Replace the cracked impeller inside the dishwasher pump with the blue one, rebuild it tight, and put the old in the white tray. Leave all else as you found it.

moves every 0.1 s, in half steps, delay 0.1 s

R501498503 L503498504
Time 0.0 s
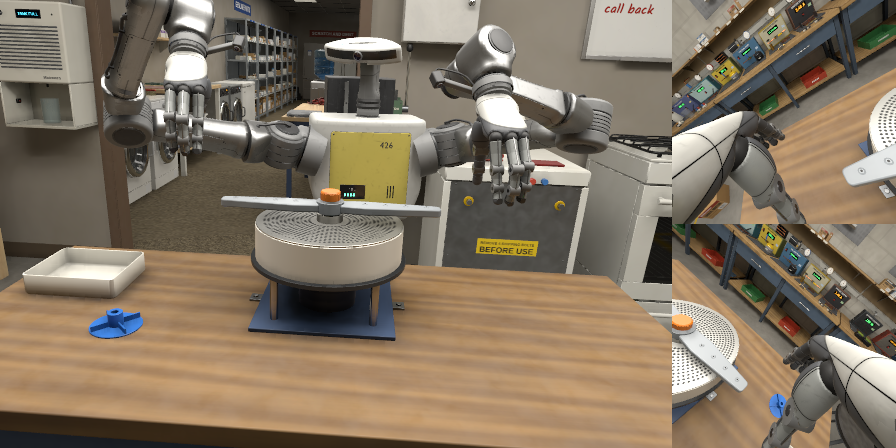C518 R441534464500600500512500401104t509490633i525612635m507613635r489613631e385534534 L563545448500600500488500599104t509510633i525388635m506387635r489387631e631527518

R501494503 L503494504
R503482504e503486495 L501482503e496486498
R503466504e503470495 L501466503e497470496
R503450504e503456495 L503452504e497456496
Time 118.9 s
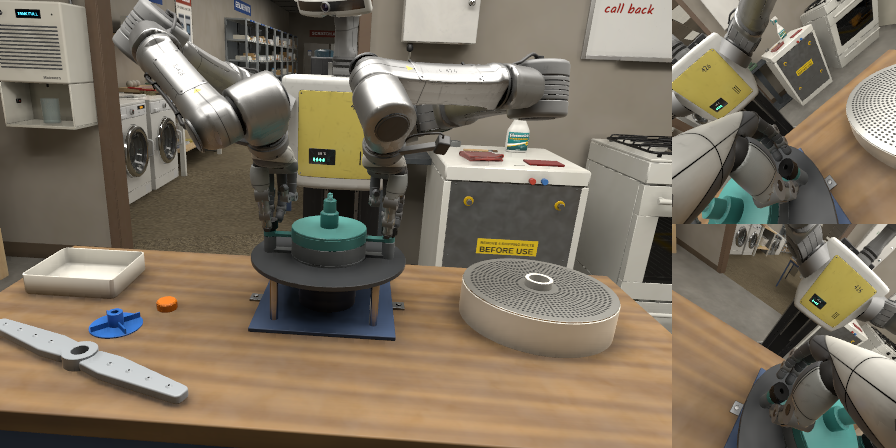C518 R473566460500600500515500599037t514524634i526577635m507578635r489544571e416492492 L525566457500600501484501401038t514476634i526422636m506422635r489456571e589508479

hold
Rt500501500i500498500m500498500 Lt500499500i500503500m500501500
Rt501504500i500495500m500495500 Lt501496500i500505500m500504500
R501498503499498502500 L499498502498498499500i500505500
Ri500495500m500495500 Li500506500m500504500
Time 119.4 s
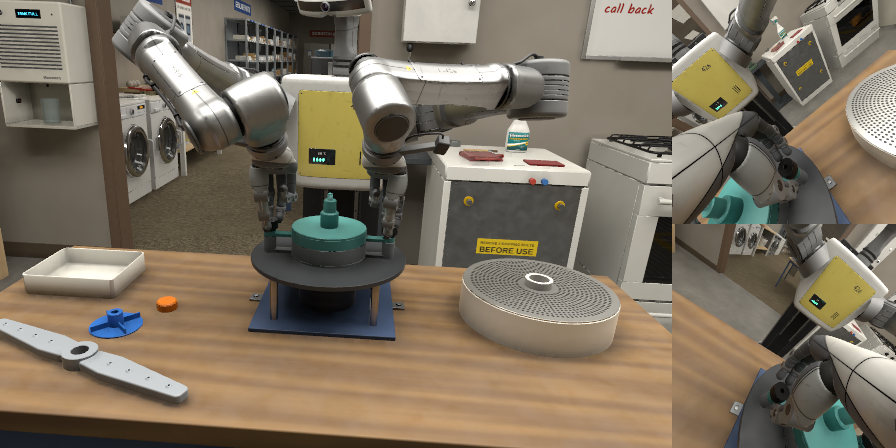C518 R473567460501600500515499599032t515526634i526574635m507575635r489544571e416493492 L525567457500600500485500401033t515474634i526425636m506425635r489456571e588508479

R501498503500498500500t500503500i500495500m500495500 L501498503500498500500t500497500i500506500m500504500
R501498503500496500500i500495500m500495500 L501500503500496500500i500506500m500504500
R501498503498494499500t500503500i500495500m500495500 L501500503500494500500t500497501i500506500m501504501
R501498503498490499500t500503500i500495500m500495500 L501498503500490500500t500497500i500503500m501504500
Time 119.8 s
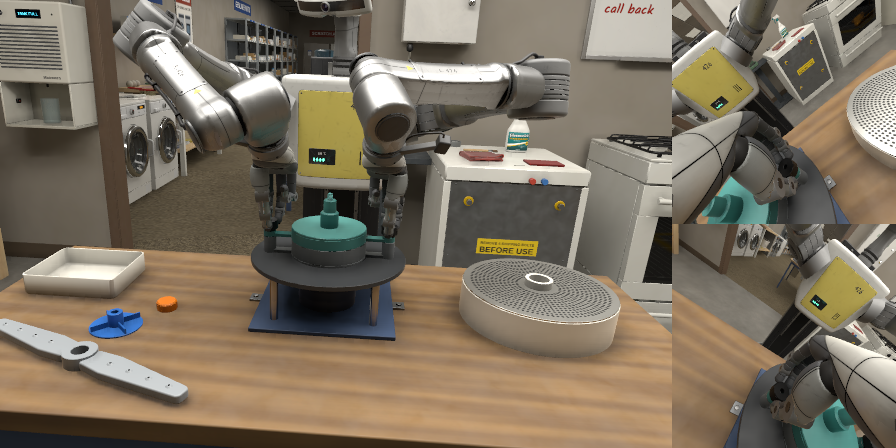C518 R473566460500600500513500599023t515529634i526569635m507569635r489544571e417492491 L525567457500600500487500401024t515471634i526432636m506430635r489456571e589508479

R501498503500478500500t500503501i499500500m500501500 L499498502500478500500t501496500i499500499m500505500
R501500503500460500500t500504499i499497499m500498499 L499498502500460500500t500499500m500506500
R501500503500432500500t501512497i499494498m500495498r500500497 L501498503499432502500t500495499i499505499m500502499
R501500503500410500500t502519493i499489496m499490496e557490488 L501498503499410502500t501487497i499510498m500505497r500500498e565490527
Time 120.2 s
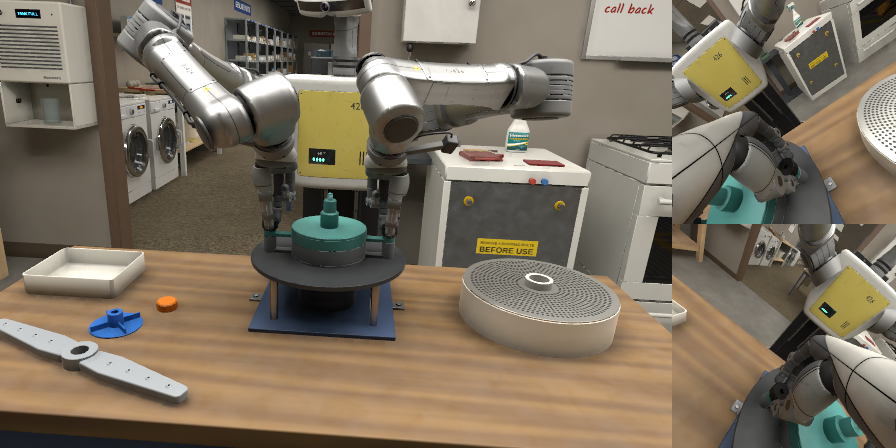C518 R473567460501600500492500600021t515530634i525568636m507568635r489544571e422492490 L525567457501600500508500400022t515470635i526432635m507433637r489456571e595508481

R501498503499396502500t502520494i498489496r500500497 L502500501499396502500t502479493i498514496m499509495r500500497
R501498503499394502500t502520494i498487496m499490496r500500497 L502498501500394500500t502478493m499510496r500500497e581480544
R501498503497394501500t501520494r500500497 L501498503499392502500t502478493i498513496m499510496r500500497
R501498503498394499500t501520494r500500497 L501498503499392502500t502479494r500500497e575464556
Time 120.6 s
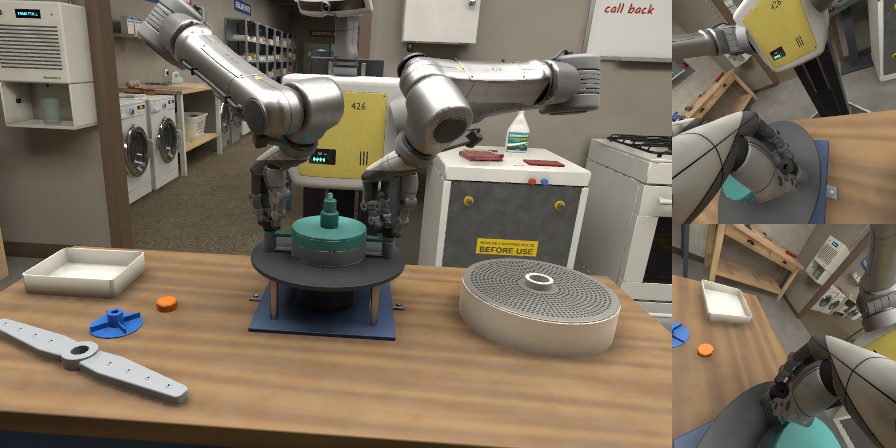C518 R473567460501600501428500569018t516532634i526567635m506566635r489544567e430487490 L525567456501600500572499431018t516468634i526434636m507433635r490456568e611503489

R498498504500394500500t501520494r500500497 L501498503499392502500t501479493r500500497
R499498502499396502500t501519494r500501497e498464517 L501500503497396501500t501479493r500500497e546442556
R499498502497408501500t501520494r500501497 L501500503497408501500t501479493r500499497
R501498503498420499500t501520494 L501500503497420501500t501479493r500499497e508434539
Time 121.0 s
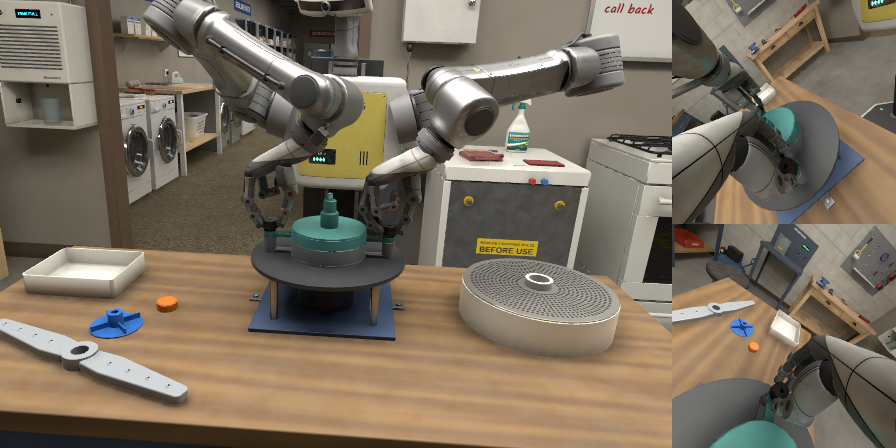C518 R473567460500600501401500511018t516532634i526567635m506566635r489544563e430482492 L525567456501600500599499490018t516468634i527434636m507433635r490456565e620495498

R501498503500426500500t501520494r500501498 L502500501499428502500t501479494r500499497e493432532
R501498503500430500500t501520494 L500500504500430500500t501479494e501466521
R501498503499432497500t501519494r499501499 L499500506500432500500t501479494r499499498e521526503
R501498503499430497500t501520494 L500500504498430499500t501479493r499498499e528562489
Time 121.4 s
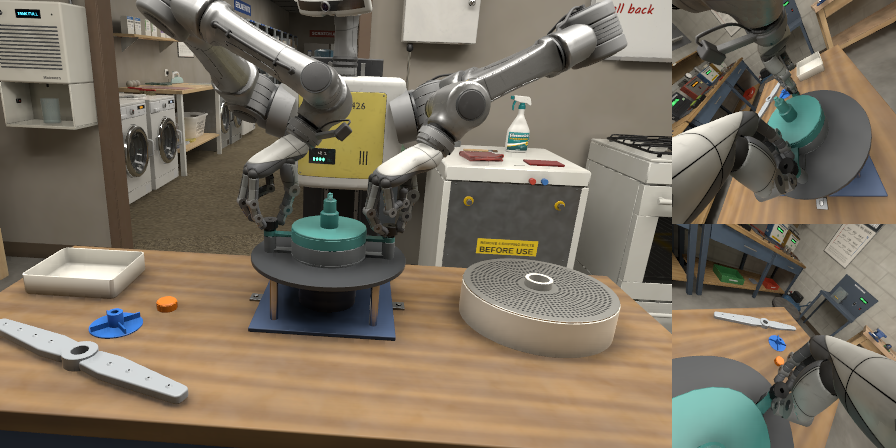C518 R473566460499600501412499453018t516532634i526567636m506566635r489546561e423476497 L525566457501600501588499548018t515468634i527434636m506433635r489455561e622486505

R501498503499418497500t500520494 L501500503498418499500t501479493
R501498503500404500500t500520494r500501500e426494533 L500500504498404499500t501479493
R500498504500396500500t500520494 L498500504498396499500t501480493i497514495
R500498504499394497500t500520494 L499500502496394498500t501480493e428492447
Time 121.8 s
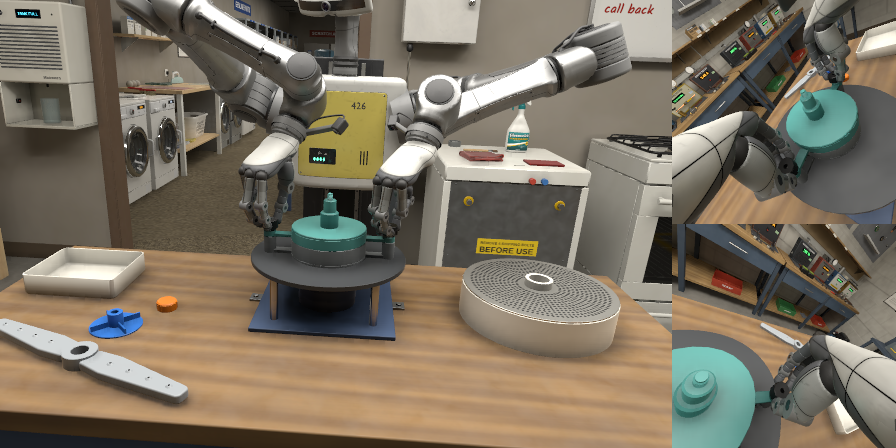C518 R473566460499600500455500411018t516532634i526567636m506566635r489546560e409475504 L525566457500600501545499589018t516468634i527434636m506433635r489453560e620493500

R498500504500394496500t500520494e397526548 L499500502496394498500t501480493
R498498504499396497500t500519494 L498498504499396497500t501479493i497513496
R500498504501412498500t500519494 L501498503500410496500t501478493
R501498503501432498500t500519494 L501498503500430496500t501479493
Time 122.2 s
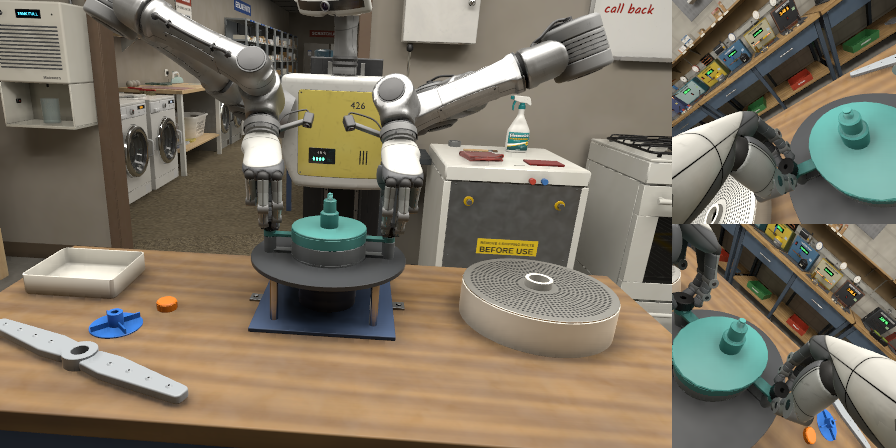C518 R473566460498600500528500404018t516532634i526567636m506566635r489547560e391480513 L525566456498600500473499596018t515468634i527435636m506434635r489453560e603489490

R501498503500454496500t500519494 L500498504500452496500t501479493e445488480
R501498503500472496500t500519494m501491497 L502498505499470497500t501479493
R501496503501486498500t499520494 L503496504501486498500t501479493
R501494503t499519494 L501494503t501479493
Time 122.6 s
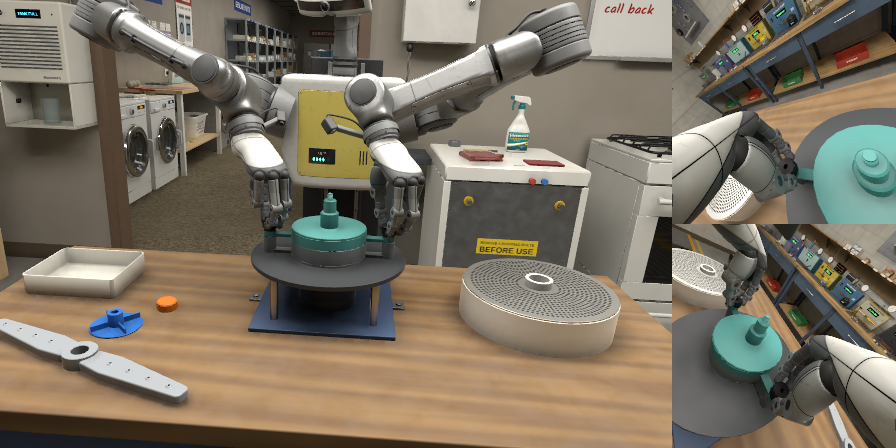C518 R473566460500600499555500417018t516532634i526567636m506566635r489547560e385484515 L525566457499600499445500583018t516468634i527435636m506434635r489453560e595487488

R503488504t499519494 L501488503t500481495i497512496m500508497
R500480504t499520493 L501480503t500485496i497510497m500506498
R501476503t499520493e503490504 L501476503t500485496
R501476503t499520493 L501476503t500485496
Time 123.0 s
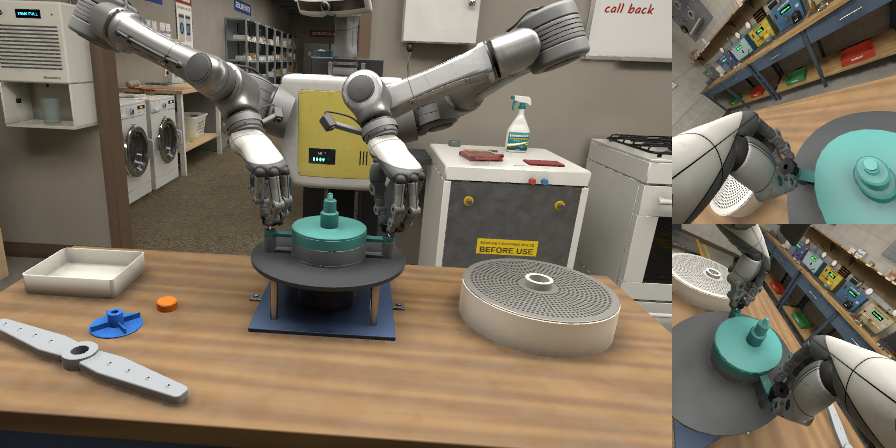C518 R473564460500600500556500417018t516532634i526567636m507566635r489547560e385483517 L525564456500600500444500583018t515469634i526434636m507434635r489453560e595485489

R501480503t499520494 L501480503t500485495i498510496
R501486503t499520494 L501486503t500484495
R502492501t499520494 L501492503t500484495
Rt499520493 Lt499484496
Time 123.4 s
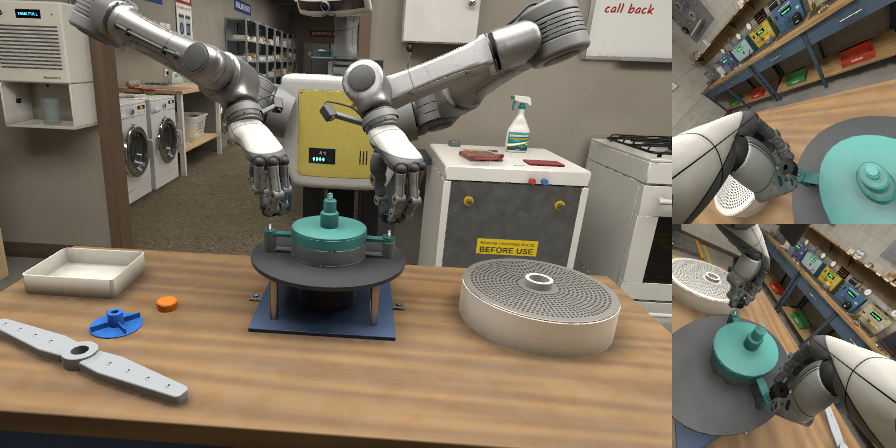C518 R473560460500600500556500417018t515532634i526566636m507566635r489547560e385482517 L525560457500600500444500583018t515469634i526435636m507434635r489453560e596483490

Rt499520493 Lt499484496
Rt499520493 Lt499484496
Rt500523492i497487495m499490495 L502498501t500482495i498510497m500506497
R490494502500508500500t500526491i497485495m499488495 L511494501500508500500t500480494i498512497m500507497
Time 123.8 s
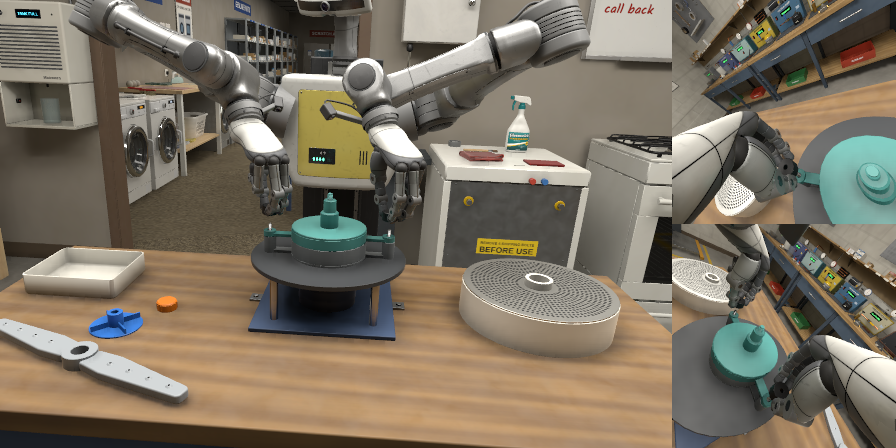C518 R473560460500600500556500417018t516532634i526566636m507566635r489547560e385482517 L525560457500600500445500583019t515469634i526435636m507434635r489453560e596483490

R477490502500518500500t500526491 L523490498500518500500t500479493i498512496
R455504501500536500500t500527490 L545506495500536500500t500479494
R437528501500554500500t500527490i497485494 L564528491500552500500t500480494e605540540
R428554498499562502500t500527490 L576556490499562502500t500478493i497513495m500508496e620558551
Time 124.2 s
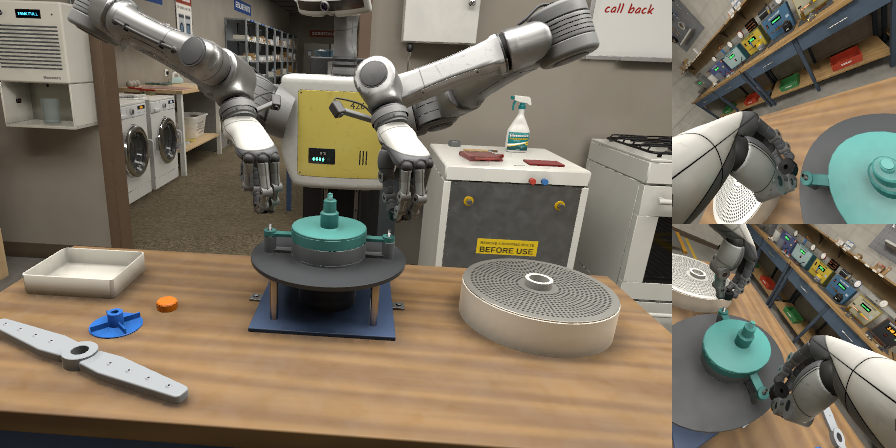C518 R466561460500600500540500408018t516532634i526566636m506566635r489547560e383480521 L531561455500600500460500592018t515469634i526435636m507434635r489453560e609487495

R427572496499562502500t500526490 L575574487499562502500t500475492i497514495m500510496e613568555
R439586497501552503500t500526490 L561586489499552502500t500473490i497515494m499511495e587570545
R452592499501540503500t500526491 L546590493499538502500t501471489i497516494
R471590499499522502500t500526491 L525590499499522502500t501471489
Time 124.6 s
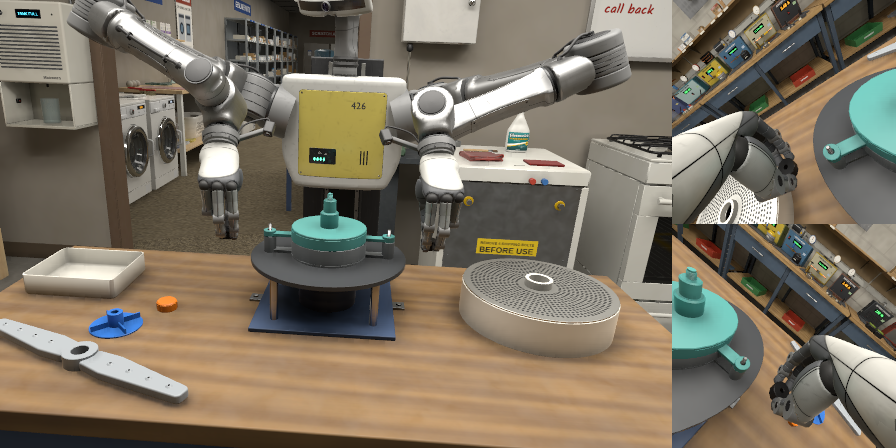C518 R452576459500600500501500400017t516532633i527566635m506566635r489547560e383485518 L545576453500600500499500600018t515468634i526435636m507434635r489453560e628500504

R488586503499510502500t500526491e516546457 L511586501499510502500t500472490
R496578503t500526490e517540460 L501578503t500472490
R499568502t500526490 L501566503t500475491i497515494
R501554503t500526491 L501554503t499480494i497512496m500507497
